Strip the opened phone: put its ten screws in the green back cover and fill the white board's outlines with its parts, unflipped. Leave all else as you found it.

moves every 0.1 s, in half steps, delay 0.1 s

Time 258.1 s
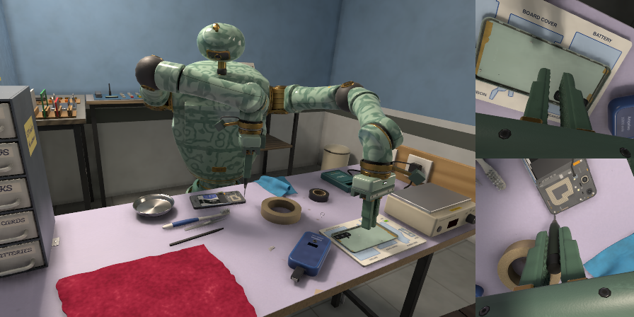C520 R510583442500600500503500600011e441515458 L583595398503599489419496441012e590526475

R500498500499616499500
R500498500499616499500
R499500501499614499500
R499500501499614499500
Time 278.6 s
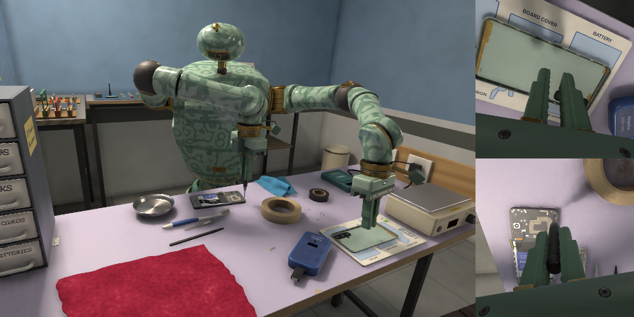C520 R510585442500600500559500419011e440518456 L583595398503599489419496441012e590526475

R501502501500426500500
R501502501500410500500
R501502501501398501500
R501502501501394501500
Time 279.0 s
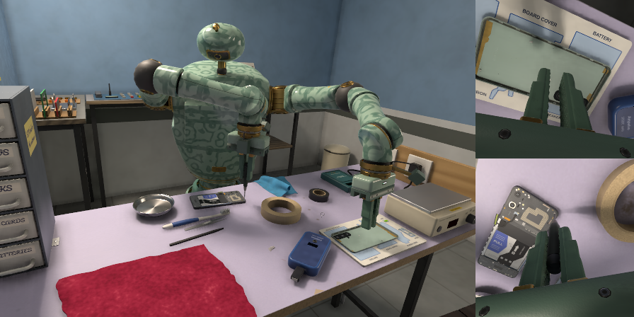C520 R510585442500600500594500465011e441517457 L583595398503599489419496441012e590526475

R500502503500392500500
R500502503500392500500
R501502501501392501500
R501502501501392501500
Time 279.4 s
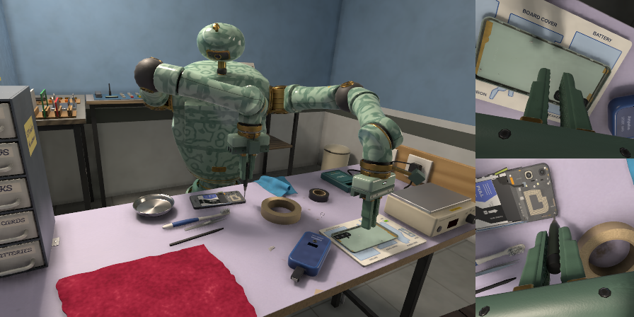C520 R510585442500600500590500544011e441516457 L583595398503599489419496441012e590526475

R500502503501392501500
R500500503501392501500
R500500503501394501500
R500500503501394501500
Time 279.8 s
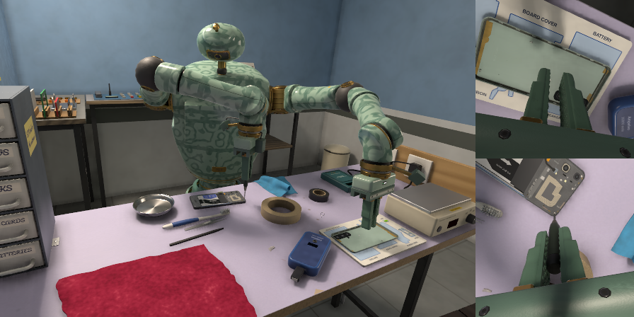C520 R510585442500600500530500595011e441515457 L583595398503599489419496441012e590526475

R500500503501394501500
R499500501501394501500
R499500501501394501500
R499500501501394501500
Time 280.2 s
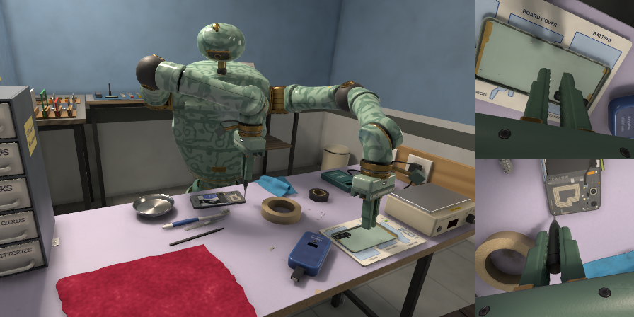C520 R510585442500600500452500588011e442515458 L583595398503599489419496441012e590526475

R499500501501394501500
R499500501501394501500
R499500501500394503500
R499500501499392501500
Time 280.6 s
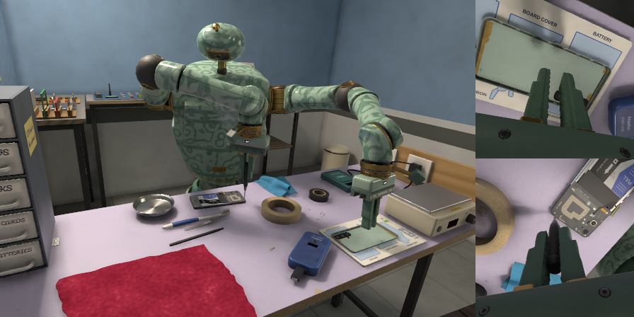C520 R510585442500600500404500527011e442514458 L583595398503599489419496441012e590526475

R499500501501394501500
R500500500501394501500
R500500500501400501500
R499500501500438500500
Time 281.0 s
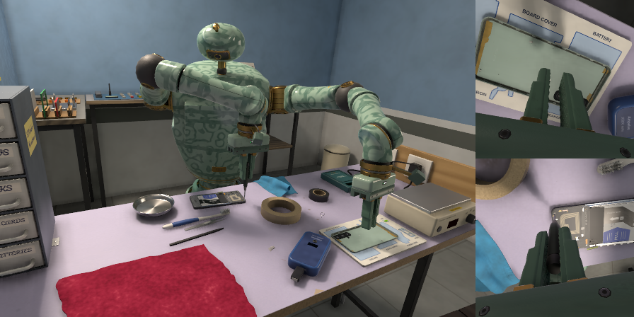C520 R510585442500600500414500449011e442514458 L583595398503599489419496441012e590526475

hold
hold
R501500501500500500500
hold
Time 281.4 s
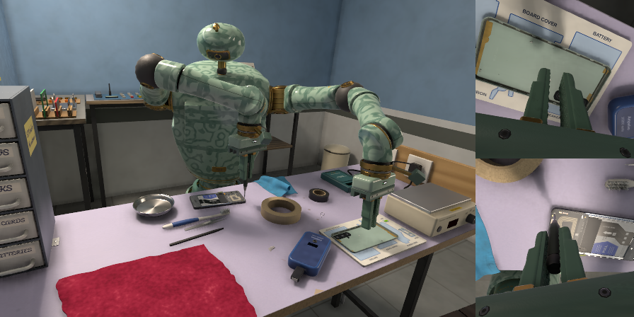C520 R510585442500600500424500435011e441514458 L583595398503599489419496441012e590526475

hold
R499498501500500500500
hold
hold
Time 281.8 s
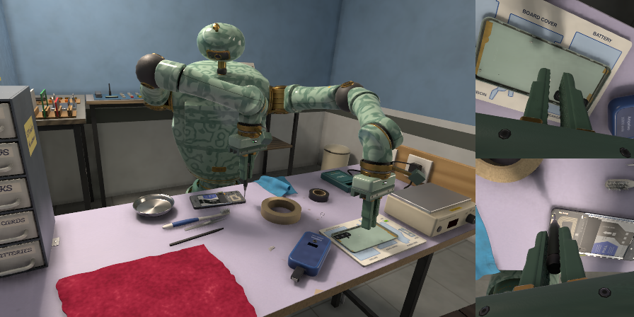C520 R510585442500600500424500435011e442514458 L583595398503599489419496441012e590526475

R500496500
hold
R500496503
R500496503
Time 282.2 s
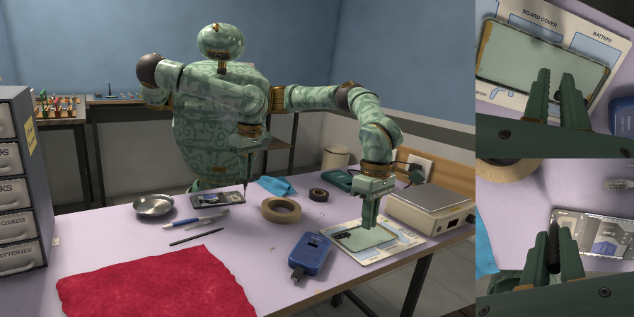C520 R510584442500600500424500435011e442514458 L583595398503599489419496441012e590526475

R499496501
R499496501
R500494500
R500492500
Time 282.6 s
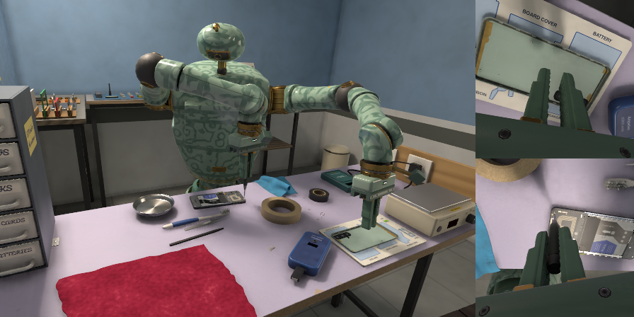C520 R510584442500600500424500435011e441513458 L583595398503599489419496441012e590526475

R500492503
R500490503
R499488501
R500486500
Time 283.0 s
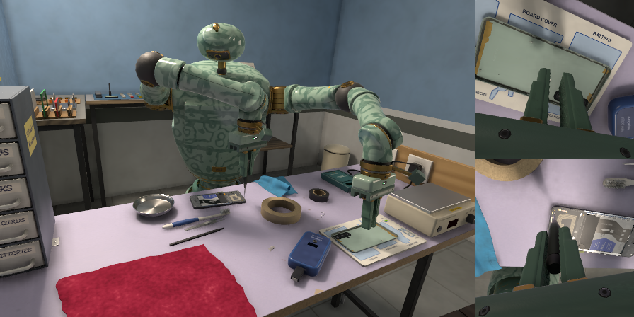C520 R510582442500600500424500435011e441512459 L583595398503599489419496441012e590526475

R500486500
R501488501
R500492503
R499496501
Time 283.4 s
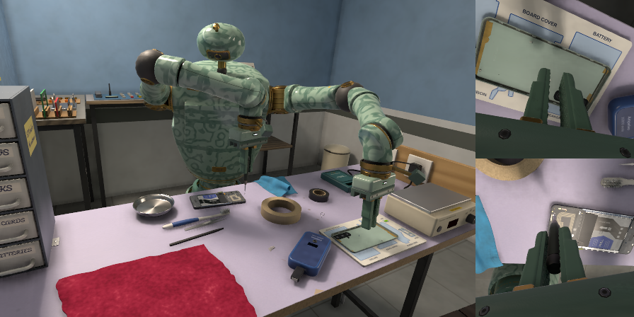C520 R510579442500600500424500435011e441511459 L583595398503599489419496441012e590526475

hold
hold
hold
L471498516508502506503
L438498530518504514500
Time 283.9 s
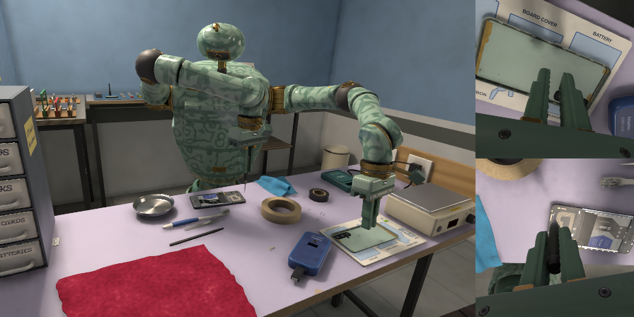C520 R510579442500600500424500435011e441511459 L583595398503599489419496441012e590526475

L415498540525506515495
L402498546530506518500
L397498550532506520500
L396496552532508520500
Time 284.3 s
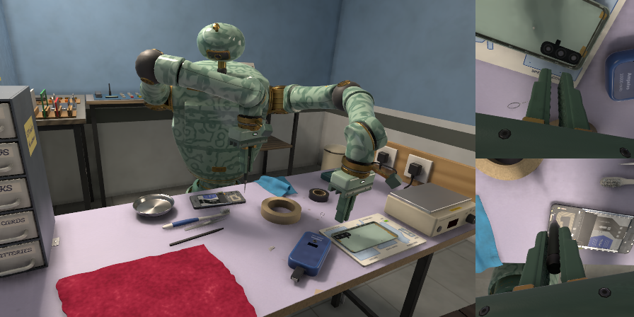C520 R510579442500600500424500435011e441511459 L566595407492599507418497443009e585526473

L396496552533508521500
L394494550533506521500
L396494549533506519500
L397494550533508519500
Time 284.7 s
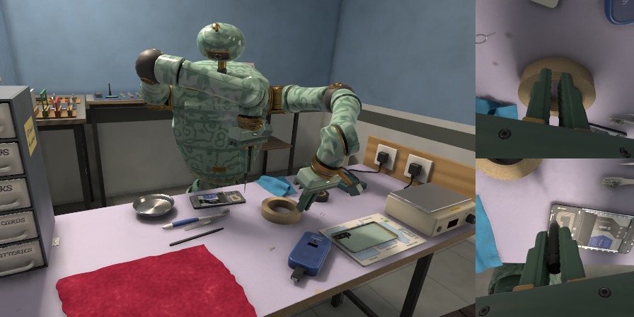C520 R510579442500600500424500435011e441511459 L543594418479593531415499447009e578528468

L397494550533508519500
L401496552532508517500
L415510556523506514500
L434524558515502511500
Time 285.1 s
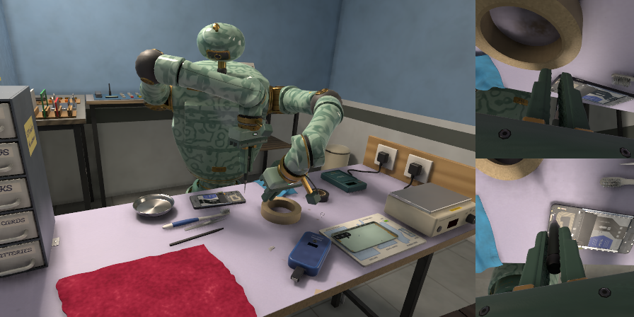C520 R510579442500600500424500435011e441511459 L521593429471579554412500452009e567533464

L458526549508500506500
L476518536
L483510529
L488504525
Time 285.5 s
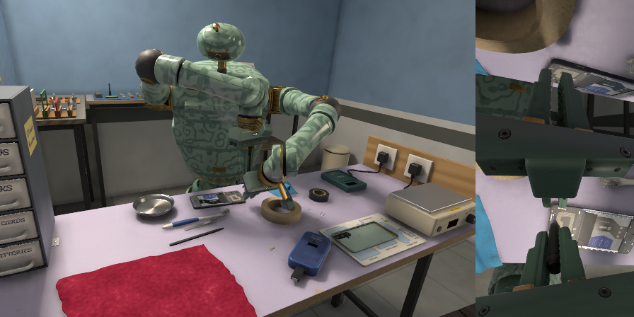C520 R510579442500600500424500435011e441511459 L511598440468573561412500453009e568537464

L495500515
Le499490499
L499498501
hold
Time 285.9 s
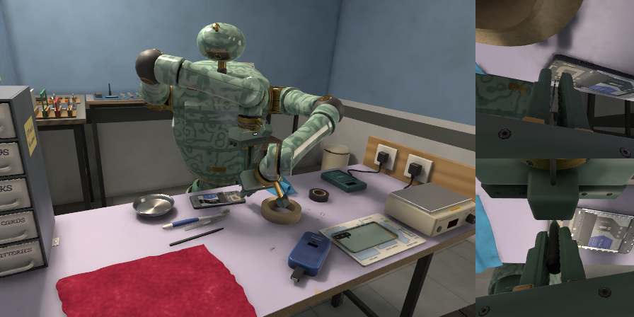C520 R510579442500600500424500435011e441511459 L510599443468573560412500453009e570536465

L500500500500500500497
L501500501
L500500503500500500497
hold
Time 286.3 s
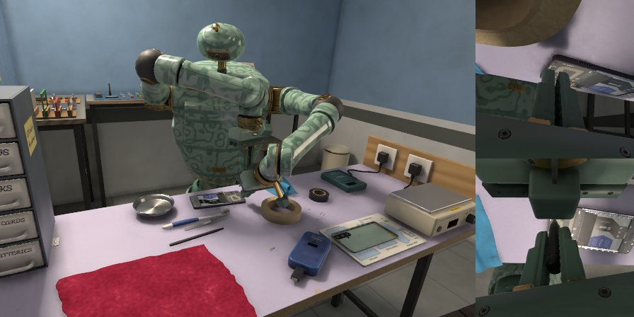C520 R510579442500600500424500435011e441511459 L509599443468573560412500453003e570536464

hold
R500494500
R499488501
R499480501 L500500500499500499509
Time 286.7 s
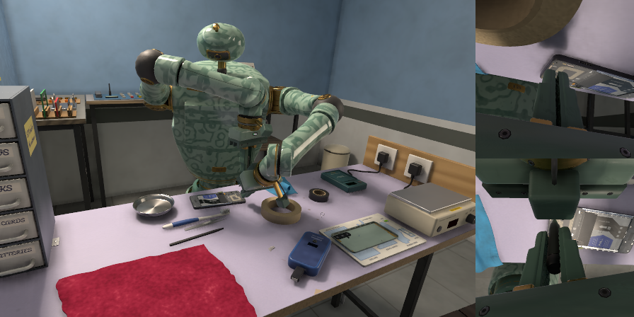C520 R510579442500600500424500435011e441511459 L509599443468573560412500453001e570536464

R501476501 L501502501
R501482501
L500498500500500500509
L500498500
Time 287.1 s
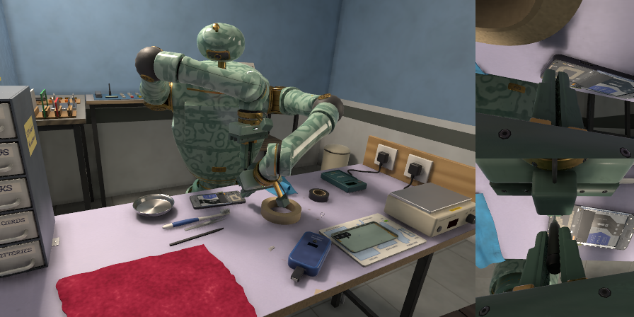C520 R510576442500600500424500434011e441509460 L510599443468573560412500453002e570535465

hold
hold
hold
L509480486
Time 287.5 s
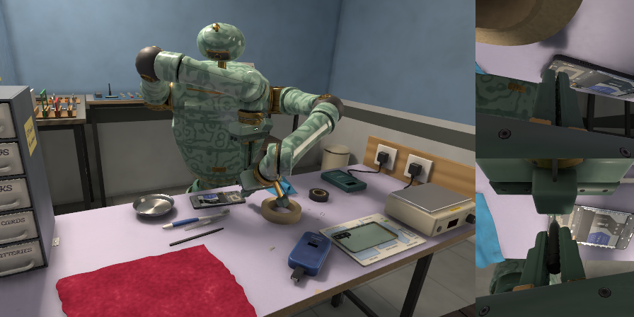C520 R510576442500600500424500435011e441509460 L510599443468573560412500453002e570535464

R499498501 L521460470
L540452458494500497500
L560456450486500494500
L577476451476500489500
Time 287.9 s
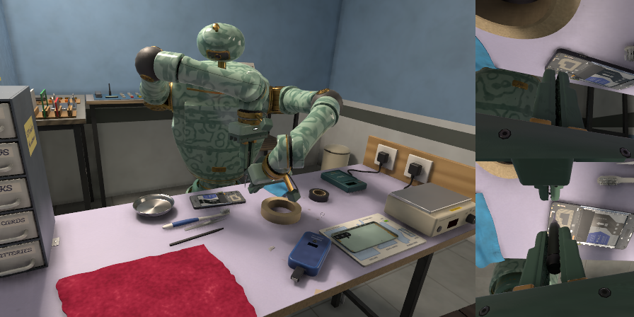C520 R510576442500600500424500435011e441509460 L516591436469575558412500453002e569532464

L590496456471500483500
L594504458467500481500
R500498503500506500500 L595506456466500480500
R498498504500530500500 L597506458466500480500
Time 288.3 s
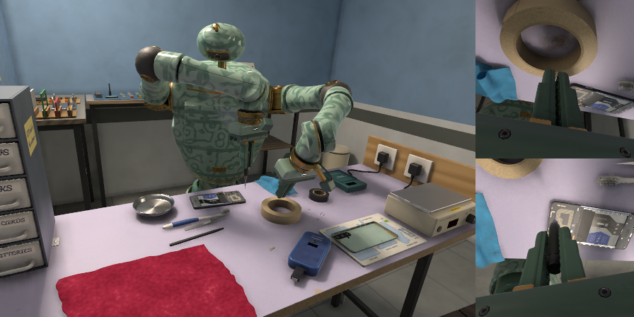C520 R510576442500600500424500435011e441509460 L535590425478589539412499453002e575526468

R500498506499560499500 L595504456467500481500
R500500508499586499500 L595504456465500483500
R498500510499604499500 L595504456465500483500
R497500511499610499500 L595504456467500481500
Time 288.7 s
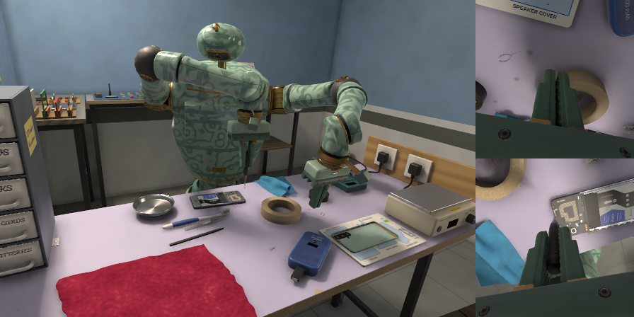C520 R510576443500600500402500481011e441509460 L556592415491598515412499453002e585523473

R497498511499610499500 L591508458468500483500
R497502508499610499500 L581528461477500486500
R497504508499612499500 L568546468485500492500
R497506508500612497500 L549546477493500495500
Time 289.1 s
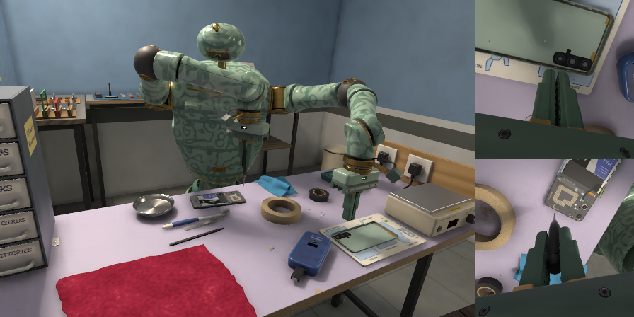C520 R509576445500600499420500560011e440509460 L575596405501600495411498454002e592524477

R497506508500612497500 L529536487
R495506510499612499500 L510520493
R495506510499610499500 L501506499
R497506508499612499500
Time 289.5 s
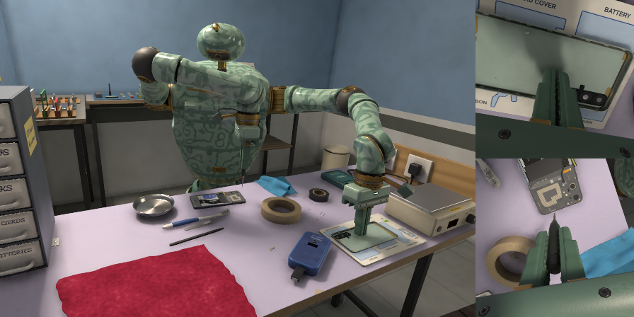C520 R508578447500600500492500600011e439510459 L581603402502600493411499454002e591530476

R498506510499612499500
R498506510499612499500
R495506510499612499500e497498500
R495506510499610499500
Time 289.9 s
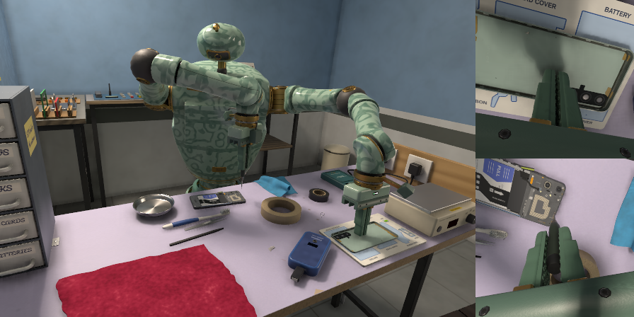C520 R508580448500600500570500572011e438511459 L581603402502600493411499454002e591530476

R497506508499610499500
R497506508500612497500
R497506508500612497500
R497506508500612500500
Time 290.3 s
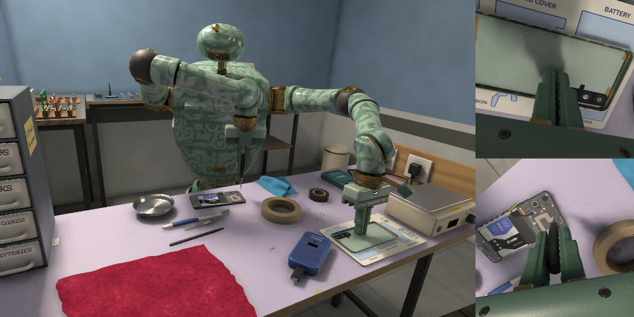C520 R507581450500600500600500496011e437511458 L581603402502600493411499454002e592530476

R498504507500612500500
R498502504499612499500
R498502504499610499500
R497502506499608499500
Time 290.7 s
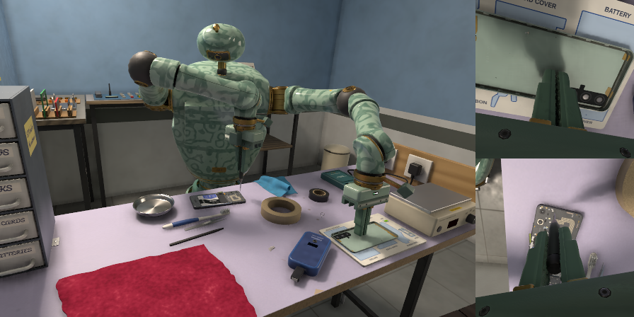C520 R507582451500600500563500423011e437512458 L581603402502600493411499454002e592530476

R497502506499604499500
R498502504500584500500
R500500503500558500500
R500498503500530500500
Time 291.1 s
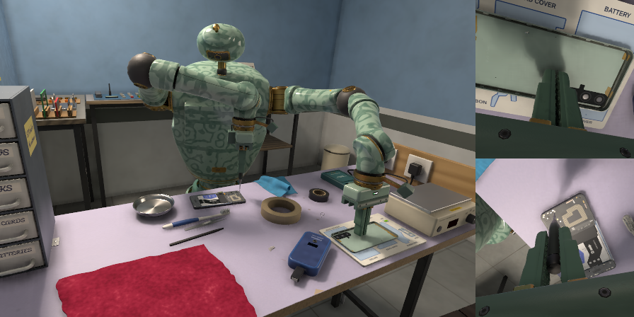C520 R506583452500600500499500400011e436514457 L581603402502600493411499454002e592530476

hold
hold
hold
L500498500500500500510
hold
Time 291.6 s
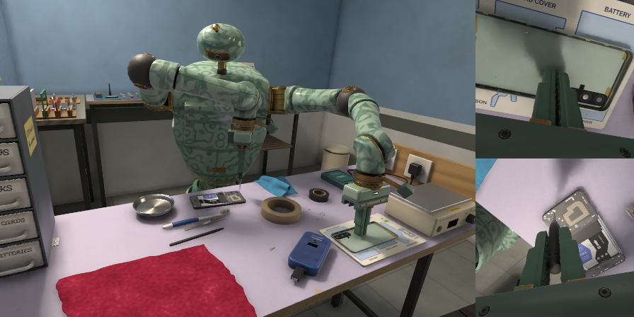C520 R506583452499600500491500400011e436514457 L581603402502600493411499454002e592530476

hold
L500498503
hold
hold
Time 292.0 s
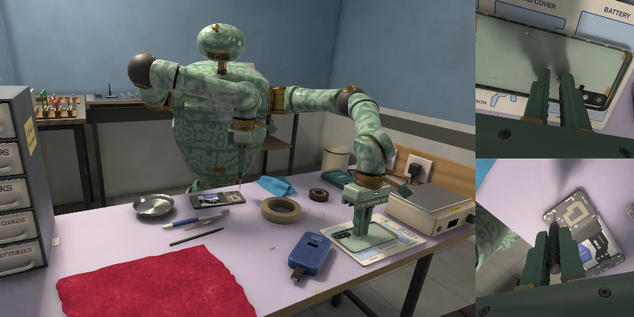C520 R506583452499600500491500400011e436514457 L581603402502600493411499454012e591530476

L500494500
L500488500
L499474501
L499460501
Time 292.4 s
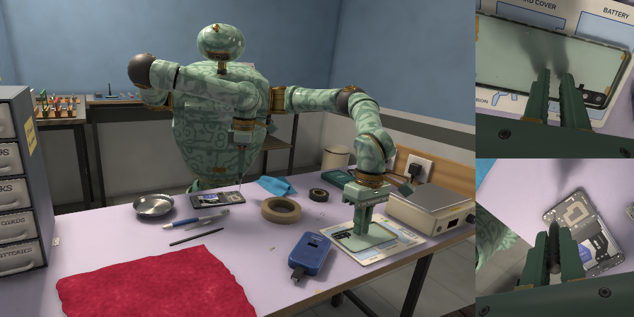C520 R506583452499600500491500400011e436514457 L581601402502600493411499454012e591529476

L500462503
L500480503
hold
hold
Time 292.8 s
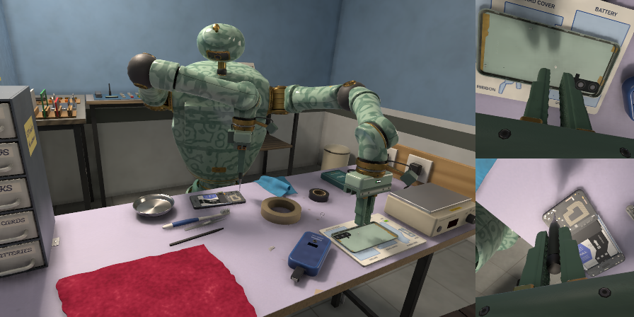C520 R506583452499600500491500400011e436514457 L581595402502600493411499454012e592526477

hold
R500504500
R500510500
R500510500
R500506500
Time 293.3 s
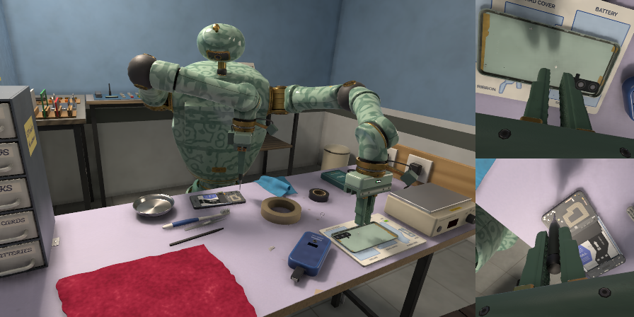C520 R507584452499600500491500400011e437515457 L581595402502600493411499454012e592526477

hold
R499502501
hold
hold
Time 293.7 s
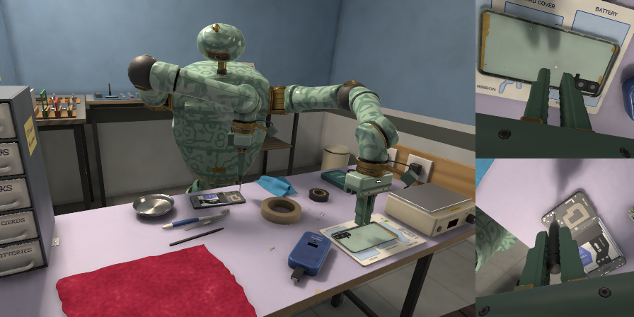C520 R507585452500600500491500400011e437515457 L581595403502600493411499454012e592526477

R500502500500484500500
R500502500500466500500
R500502500500444500500
R500502500500426500500
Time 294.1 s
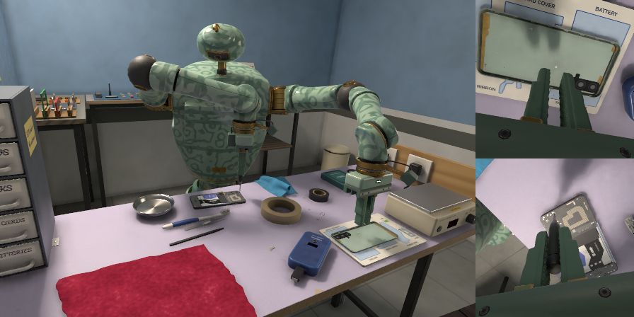C520 R507585452500600500509500400011e436515457 L581595403502600493411499454012e592526477

R500502500500410500500
R500502500500398500500
R500502500500392500500
R501502501500390503500
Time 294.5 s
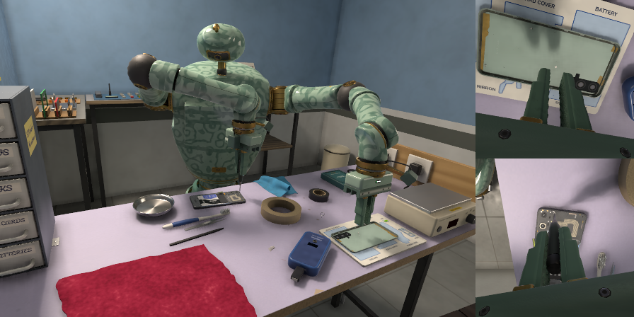C520 R507585451500600500571500429011e436514457 L581595402502600493411499454012e592526477

R501502501500392503500
R501502501501392501500
R500502500500392500500
R500502500500392500500
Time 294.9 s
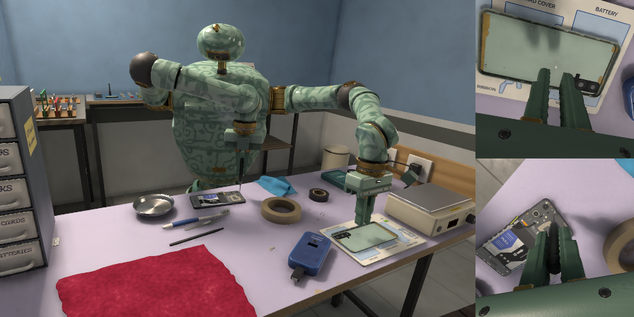C520 R507585451500600500600500503011e437513458 L581595402502600493411499454012e592526477

R501502501501392501500
R501502501501392501500
R500502503500390500500
R500502503500390500500
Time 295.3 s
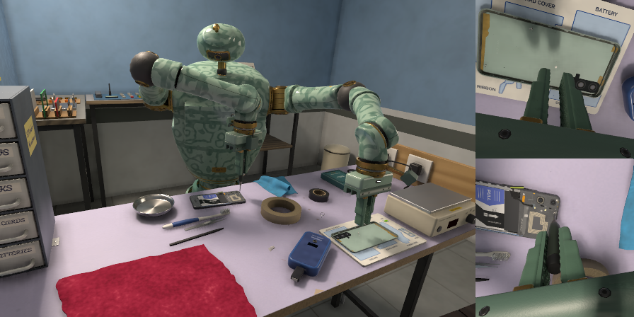C520 R507585452500600500567500574011e438512458 L581595402502600493411499454012e592526477

R499502501501392501500
R500502500501392501500
R499502501501392501500
R499502501501390501500
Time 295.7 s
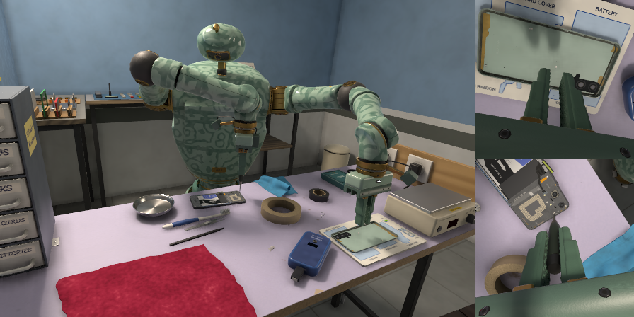C520 R507585452500600500492500600011e438512458 L581595403502600493411499454012e592526477

R499502501500390500500
R499502501500392500500
R499502501500392503500
R500502500500392503500
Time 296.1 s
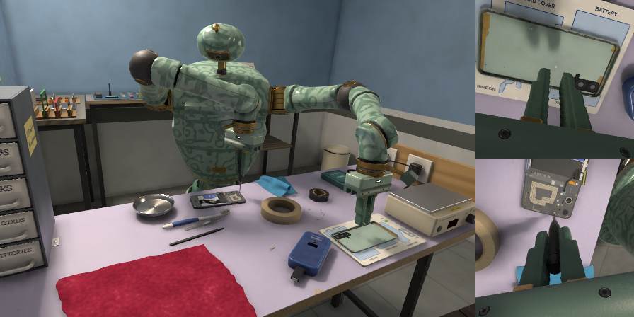C520 R507585452500600500422500563011e437512458 L581595403502600493411499454012e592526477

R500502500501390501500
R499502501500390500500
R499500501500392500500
R500500500501392501500
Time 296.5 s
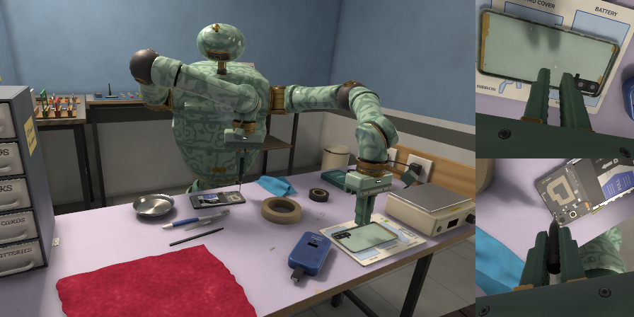C520 R507585452500600500401500486011e438511458 L581595402502600493411499454012e592526477

R500500500501392501500
R500500500500400500500
R500500500500438500500
R500500500500478500500
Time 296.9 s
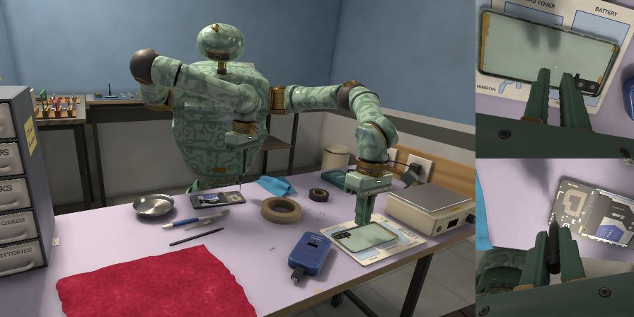C520 R507585452500600500437500422011e438511458 L581595402502600493411499454012e592526477

hold
hold
R500496503
R500492503499502499500
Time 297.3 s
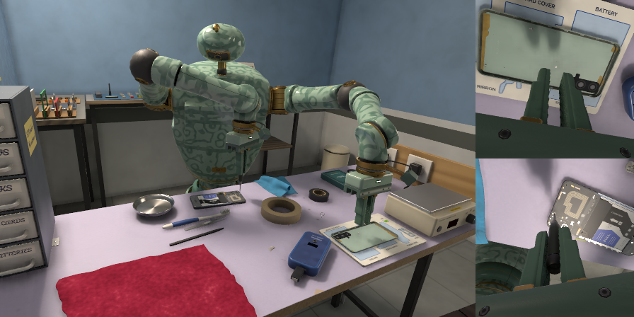C520 R507585452500600500440500420011e438511458 L581595402502600493411499454012e592526477

R500490503499514499500
R500490500500532500500
R500492500500566500500
R501494501499598499500
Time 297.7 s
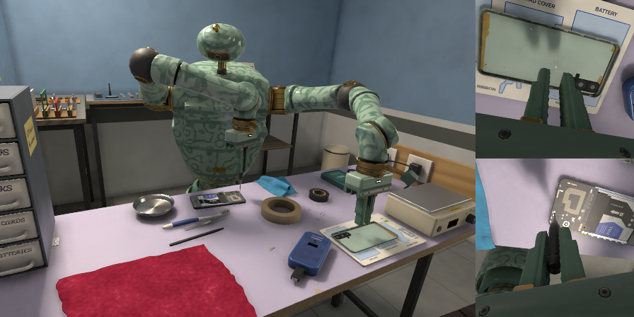C520 R507583452500600500427500432011e437510459 L581595402502600493411499454012e592526477

R500496503499614499500
R500498503499616499500e503492503
R501498501499618499500
R501498501499616499500
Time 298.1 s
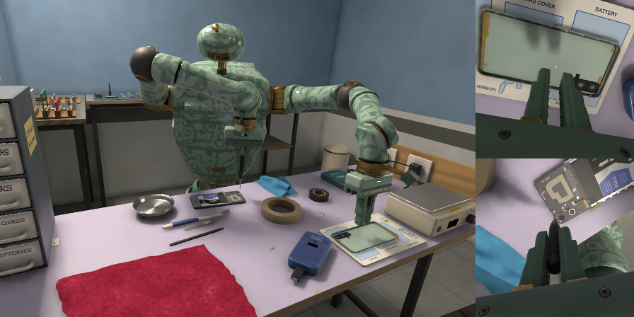C520 R507583452500600500401500510011e438509459 L581595402502600493411499454012e592526477

R500500500500616497500
R500500500500616497500
R500498500499616499500
R500498500499616499500
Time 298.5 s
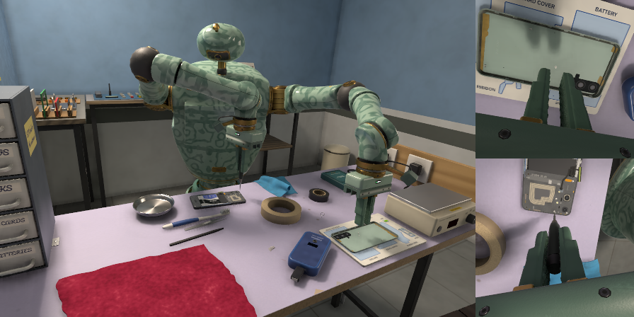C520 R507583452500600500445500583011e438509459 L581595402502600493411499454012e591526477

R500500500499616499500
R500500500499616499500
R500498500499618499500
R499498501499618499500
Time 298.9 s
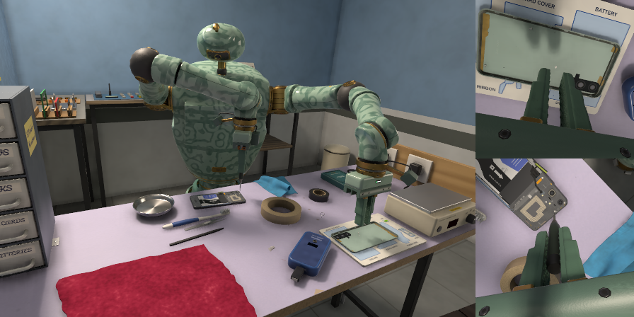C520 R507583452500600500529500596011e438510459 L581595402502600493411499454012e591526477

R499500501499616499500
R499500501499616499500
R499498501499616499500
R499498501500616500500
